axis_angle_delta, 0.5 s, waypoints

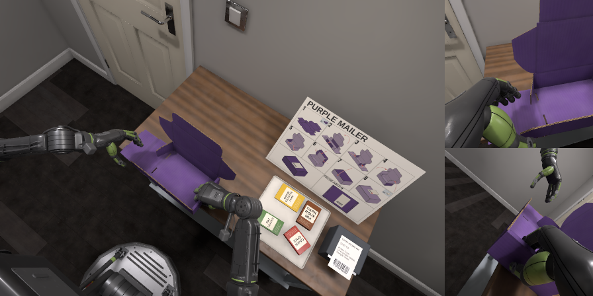R 499 -111 886, -3 22 -97, -9 97 22, 3, tips 18 41 123, 24 60 126, 4 59 124, -12 57 121, -26 57 109. L 475 183 958, 6 -52 -85, -100 -9 -1, 74, tips 15 -2 124, 21 -91 126, 4 -91 125, -12 -92 122, -28 -93 108. Base. Camera 326 -237 1810, 38 19 -91, 57 -82 7

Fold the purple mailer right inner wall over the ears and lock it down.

right position: 0.1 -0.2 -0.1; rotation: 0.66 -0.10 0.74 0.2; gripper: 0.1; thumb: -0.1 3.0 -1.6; index: -0.5 -2.4 -1.1; middle: 0.0 -0.3 -0.1; ring: 0.0 -0.2 -0.1; little: 0.0 -0.1 0.0
left position: 0.0 -0.2 0.1; gripper: 7.4; thumb: 0.0 -0.1 0.0; ring: 0.0 0.0 0.0; little: 0.0 0.0 0.0
base: 0.0 0.0 0.0
